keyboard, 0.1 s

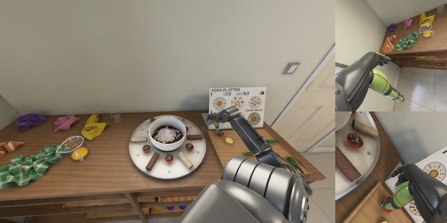R 299 533 534, 20 98 6, -31 0 95, 51, tips 14 2 124, 15 92 126, 7 44 74, -10 40 66, -21 39 60. L -511 146 -161, 0 100 0, 64 0 -77, 96, tips 15 12 123, 21 -106 124, 4 -106 125, -13 -107 122, -28 -104 102. Base. Head -40 37. Camera 614, 0 60 80, 100 0 0

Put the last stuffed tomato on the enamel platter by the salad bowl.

R> d19 s4 l1
